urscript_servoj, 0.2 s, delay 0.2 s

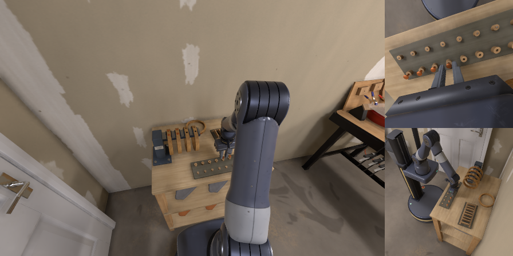R joints 15 41 94 -1 48 -17, 469 -114 50, -5 -1 -100, -5 100 0, 19. Torso joints 539. Base. Head -10 43. Camera 23 139 711, 72 -12 -68, -17 -99 0
servoj([0.2643, 0.7091, 1.6370, -0.0237, 0.8391, -0.3019])
rq_move(211)
set_torso([0.539])
set_base([0.000, 0.000, 0.0000])
set_head([-0.1694, 0.7490])

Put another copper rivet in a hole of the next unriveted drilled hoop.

servoj([0.2635, 0.7156, 1.6407, -0.0244, 0.8301, -0.3007])
rq_move(255)
